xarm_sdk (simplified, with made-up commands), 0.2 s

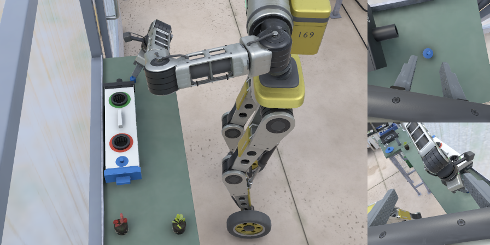R 319 -99 1195, 18 86 -48, 97 -24 -6, 110. L 456 11 928, 41 -11 -90, -27 -96 -1, 39. Base. Camera 241 1088 1971, 3 -63 -78, -100 -5 0
right.set_servo_cartesian([318.6, -98.8, 1195.1, -173.5, -60.8, 70.5])
right.set_gripper_position(850)
left.set_servo_cartesian([455.5, 11.2, 928.5, -179.7, -25.4, -15.6])
left.set_gripper_position(299)
base.move(0.0, 0.0, 0.0)

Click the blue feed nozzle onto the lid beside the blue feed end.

right.set_servo_cartesian([318.7, -98.7, 1195.0, -173.5, -60.8, 70.4])
left.set_servo_cartesian([462.6, 10.6, 911.5, -179.8, -25.4, -15.6])
base.move(-0.1, 0.2, 0.0)
